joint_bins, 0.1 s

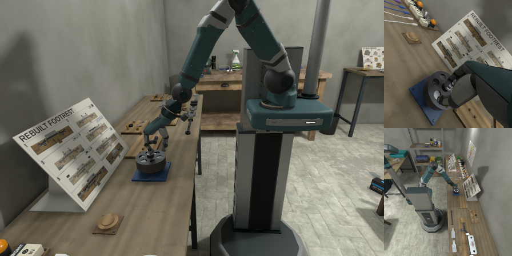R joints 73 29 124 -9 0, 227 -477 106, 0 0 -100, 30 -95 0, 18, tips 15 21 124, 17 64 124, 7 44 74. Torso joints 699. Base. Camera 966 -265 508, -92 -9 -39, -8 100 -4

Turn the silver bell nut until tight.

129 128 127 128 127 68 128 128 128 127 129 128 128 128 128 128 128 128 128
